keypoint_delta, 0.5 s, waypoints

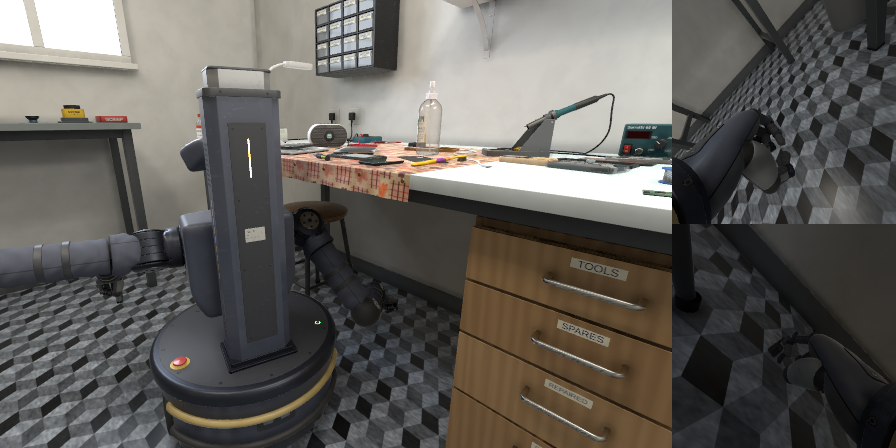R 226 834 1351, 11 99 10, 59 -15 79, 0, tips 33 78 95, 29 109 121, 6 40 64, -10 38 59, -22 37 55. L -751 599 1054, -1 100 0, 54 1 -84, 3, tips 18 -34 107, 18 -60 108, 7 -44 74, -10 -40 66, -21 -39 60. Base. Camera 856, 0 29 96, 100 0 0

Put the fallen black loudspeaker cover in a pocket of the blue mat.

R549450522483499472464505480t500500501i500500500m500500500r500500500l500500500 L500500500500500500500500500t500500500m500500500l500500500
